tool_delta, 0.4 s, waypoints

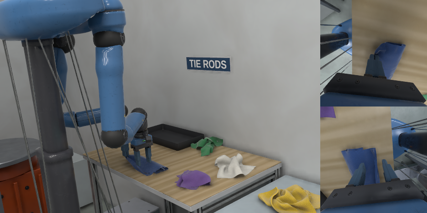R -136 623 1658, 0 100 0, -80 0 -60, 49. L -234 624 1795, 0 100 0, 80 0 59, 2. Base. Camera 1544, -2 22 98, 100 9 0

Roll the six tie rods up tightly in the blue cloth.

R466458499500501502534 L500500500500500500501
